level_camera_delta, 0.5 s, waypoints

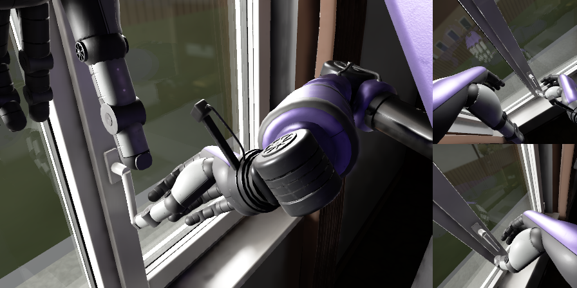R -143 409 566, -82 56 7, 19 15 97, 58, tips 27 40 218, 37 124 220, 7 124 219, -22 125 213, -48 129 191. L -163 146 359, 0 100 0, 78 0 -62, 168, tips 26 19 216, 37 -182 218, 7 -183 219, -22 -184 213, -49 -181 180. Camera 1657, -3 45 89, 100 6 0

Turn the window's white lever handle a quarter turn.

R496504501517517503501t500500500i500500500m500501500l500500500 L500501499500500500500
